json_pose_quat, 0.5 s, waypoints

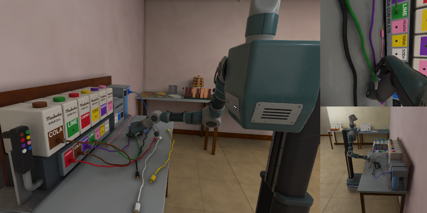R 540 -509 824, 32 -56 -77, 87 50 0, 17, tips 17 24 107, 17 69 107, 7 44 74, -10 40 66, -21 39 59. Base. Camera 265 538 1290, 10 -97 -23, -99 -11 3
{"arm": {"position": [0.540, -0.509, 0.824], "rotation": [0.297, 0.469, 0.814, -0.170], "gripper": 0.017, "thumb": [0.017, 0.024, 0.107], "index": [0.017, 0.069, 0.107], "middle": [0.007, 0.044, 0.074], "ring": [-0.010, 0.040, 0.066], "little": [-0.021, 0.039, 0.059]}, "base": [0.000, 0.000, 0.000]}

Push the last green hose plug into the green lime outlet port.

{"arm": {"position": [0.540, -0.508, 0.822], "thumb": [0.017, 0.025, 0.107], "index": [0.017, 0.069, 0.108], "little": [-0.021, 0.039, 0.060]}}
